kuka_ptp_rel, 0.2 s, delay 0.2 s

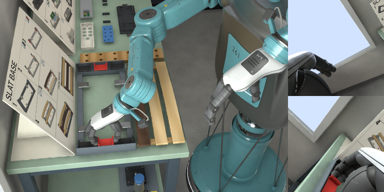R joints 89 0 -83 62 40 -86 83, 646 0 48, 0 0 -100, 94 -35 0, 43, tips 15 17 124, 21 76 125, 4 76 125. L joints 118 53 -50 105 83 -115 46, 469 289 397, 0 0 -100, -100 0 0, 96, tips 15 12 123, 21 -106 124, 4 -106 125. Torso joints 229. Base. Camera 876 658 961, -33 -61 -72, -89 46 2

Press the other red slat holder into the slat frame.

R: PTP_REL {A1 0.29, A2 0.08, A3 0.22, A4 0.30, A5 0.15, A6 -0.41, A7 -0.09}
R: GRIP(51.4)
R: SET_thumb({thumb_x 0.0, thumb_y -4.6, thumb_z -0.1})
R: SET_index({index_x 0.0, index_y 3.9, index_z 0.0})
R: SET_middle({middle_x 0.0, middle_y 3.9, middle_z 0.0})
L: PTP_REL {A1 0.01, A2 0.03, A3 0.02, A4 0.06, A5 0.04, A6 -0.02, A7 0.04}
